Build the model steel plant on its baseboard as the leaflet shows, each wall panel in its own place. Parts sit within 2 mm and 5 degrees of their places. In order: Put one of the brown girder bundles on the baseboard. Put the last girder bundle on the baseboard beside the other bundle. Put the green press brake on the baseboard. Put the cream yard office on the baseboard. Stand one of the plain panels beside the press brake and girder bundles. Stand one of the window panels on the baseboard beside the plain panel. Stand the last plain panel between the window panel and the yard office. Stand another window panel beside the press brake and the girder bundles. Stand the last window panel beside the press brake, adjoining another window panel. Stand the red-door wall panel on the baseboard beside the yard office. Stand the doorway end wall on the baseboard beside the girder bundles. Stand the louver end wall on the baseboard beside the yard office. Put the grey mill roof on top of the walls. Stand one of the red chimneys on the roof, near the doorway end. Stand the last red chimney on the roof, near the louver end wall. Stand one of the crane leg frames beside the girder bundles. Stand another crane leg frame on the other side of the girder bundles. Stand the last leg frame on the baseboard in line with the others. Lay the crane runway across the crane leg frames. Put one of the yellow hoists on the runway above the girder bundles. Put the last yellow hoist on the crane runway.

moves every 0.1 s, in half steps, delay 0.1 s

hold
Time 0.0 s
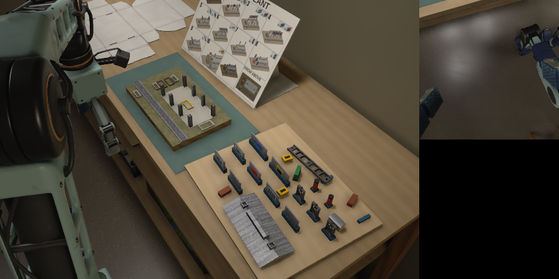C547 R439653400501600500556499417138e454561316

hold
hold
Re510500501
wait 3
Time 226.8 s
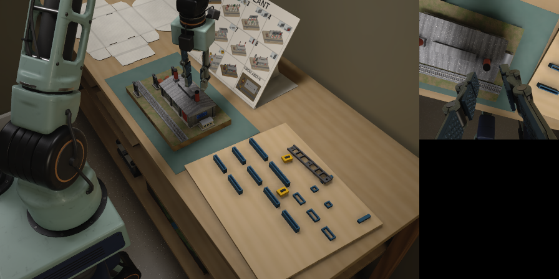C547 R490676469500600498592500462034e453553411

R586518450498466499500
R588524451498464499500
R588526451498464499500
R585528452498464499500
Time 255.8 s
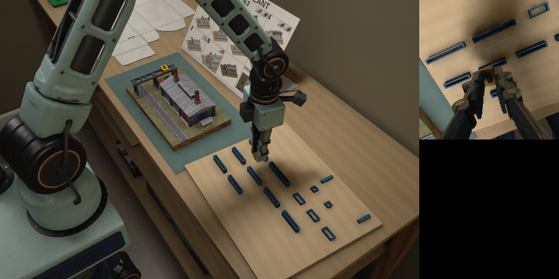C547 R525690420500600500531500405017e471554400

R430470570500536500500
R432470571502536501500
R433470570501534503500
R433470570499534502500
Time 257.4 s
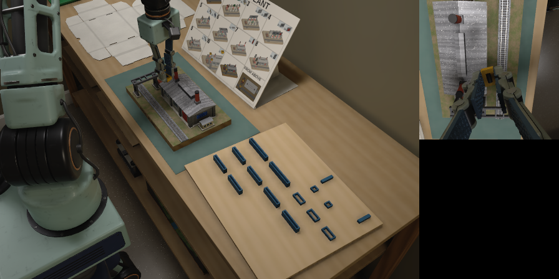C547 R464678483500600499431499427017e426558422

R433526570501528498500
R438526564502522501500
R447524553502514501500
R470526532502506501500
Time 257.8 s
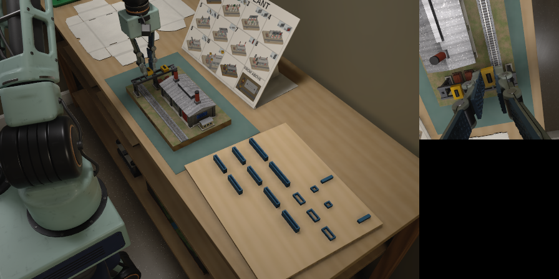C547 R449683498501600498417500444017e417568431

R488530514502502501500
R498522503
R500510500
hold
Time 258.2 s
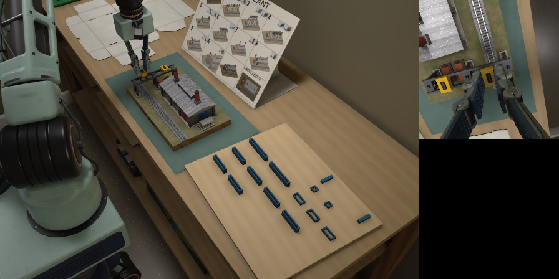C547 R445689503500600499416500446017e416573434

R500502500
hold
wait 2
R500502500
R500506500
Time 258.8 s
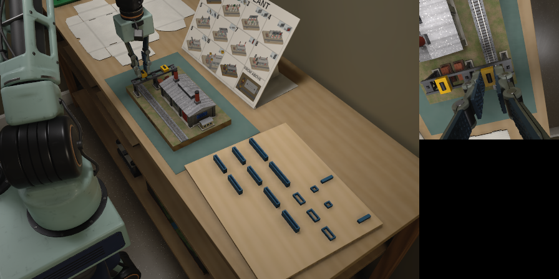C547 R445689503500600499416500446017e416573434

R500508500
R500508500
R500506500
R500506500
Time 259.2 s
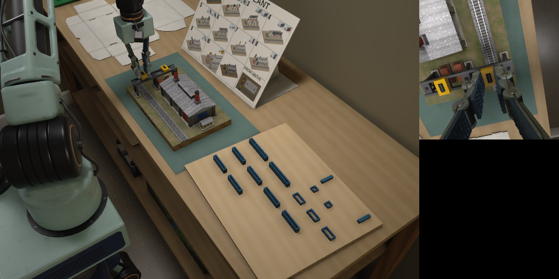C547 R445691503500600499416500446017e416574435

R500506500
R500506500
R500506500
R500506500
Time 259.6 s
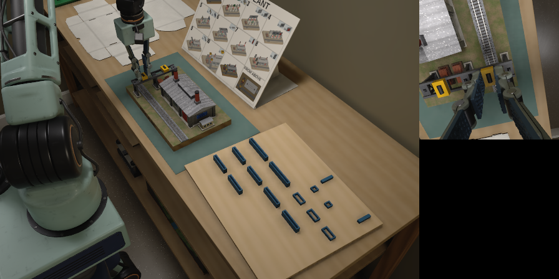C547 R445692502500600499416500446017e416575435

hold
hold
hold
R497502501500500500510
R497502501500500500507
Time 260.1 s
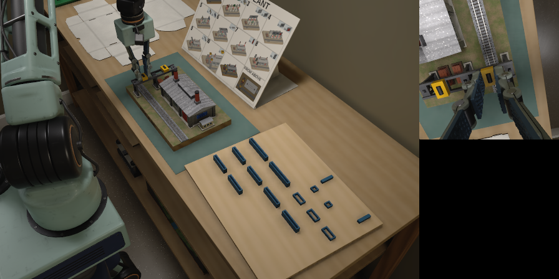C547 R445693502500600499416500446017e416575435

hold
R500500500
R500496500
R501480498
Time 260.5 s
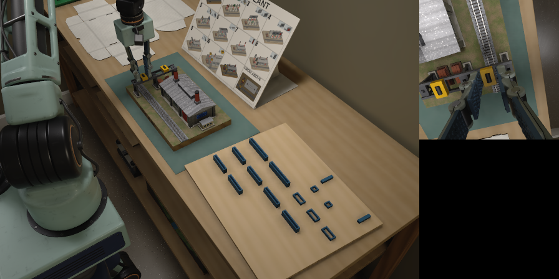C547 R445693503500600499416500446024e416575435

R501462498500500500540
R501460494501498498540
R501466487498494499540
R497476482498488499540
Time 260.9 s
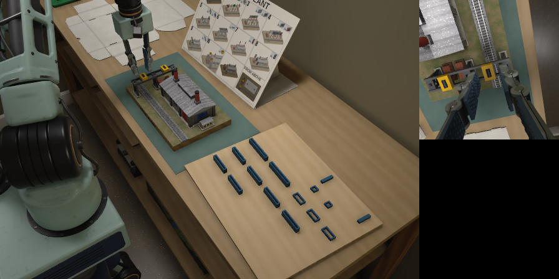C547 R445686502501600499416501445036e416571433

R498480480500480500540
R497482477500472500540
R498482476500466500540
R496482475500462500540
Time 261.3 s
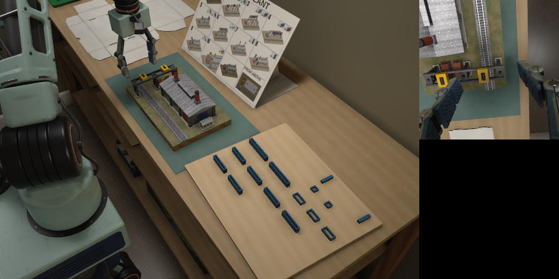C547 R444681497501600499427500432092e416566429

R496482475499464502539
R499480474497464501500
R499480474498464499500
R497482473500464500500
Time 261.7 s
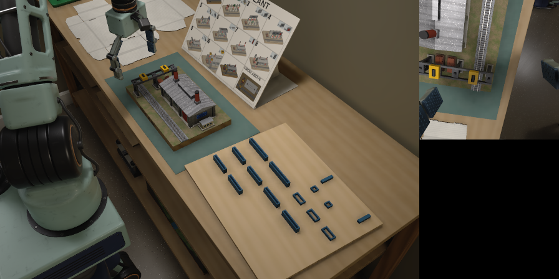C547 R444677491501600499449500414138e418560423

R496482475500464500500
R496480475500464500500
R495480472497464501500
R497480473497466501500
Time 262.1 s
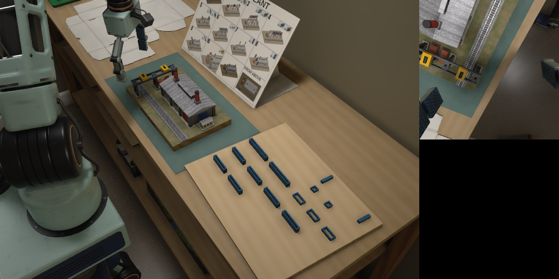C547 R443673486501600500475501403138e420554417

R498482476500466500500
R498482476500464500500
R496482475500464500500
R497484477500464500500
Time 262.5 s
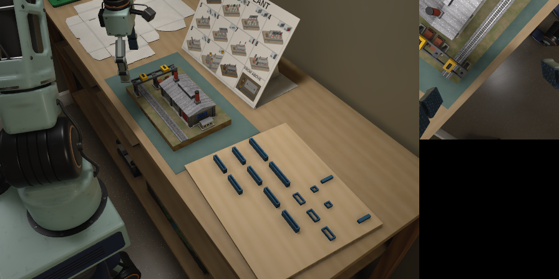C547 R442669480501600500502500400138e423549411

R498486480497464501500
R498488483497464501500
R499490486500466500500
R498490487500468500500
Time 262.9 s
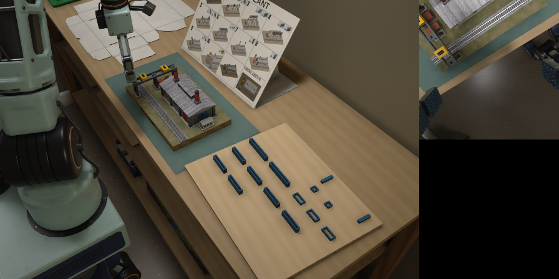C547 R441666476500600500529500404138e425546406

R499492490500472500500
R498494492500480500500
R499496493500488500500
R500498496
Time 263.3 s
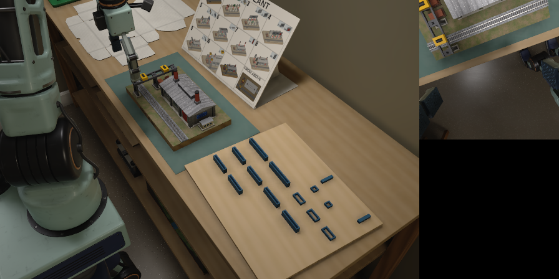C547 R441664474500600501547500412138e426544403

hold
hold
hold
hold
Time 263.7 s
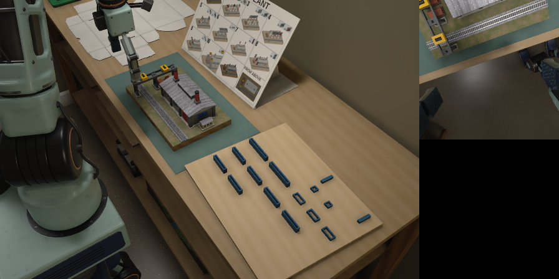C547 R441664473500600500548500412138e427544402

hold
hold
hold
hold
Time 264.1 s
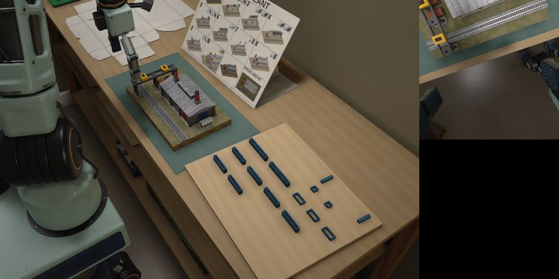C547 R441664473500600500547500412138e427544403

done
